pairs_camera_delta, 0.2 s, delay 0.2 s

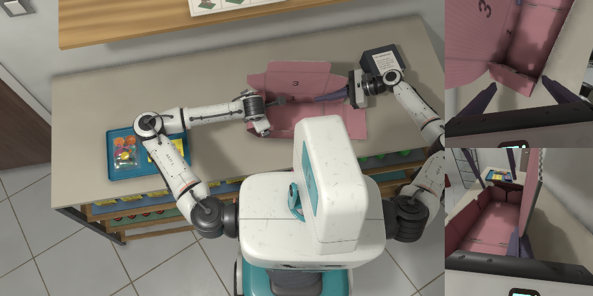R 349 -183 1515, -83 15 53, 6 -94 35, 2. L 120 -108 1453, 12 3 99, 45 89 -8, 126. Base. Camera 2240, -7 -38 -92

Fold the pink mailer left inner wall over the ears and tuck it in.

R: position x=+0 y=+3 z=+2 rotation rx=-0.2 ry=-0.3 rz=-0.8 grip=-2 | L: position x=-11 y=+9 z=+9 rotation rx=-4.7 ry=+4.4 rz=-10.6 grip=-1 | base forward=+0 left=+0 turn_left=+0.0
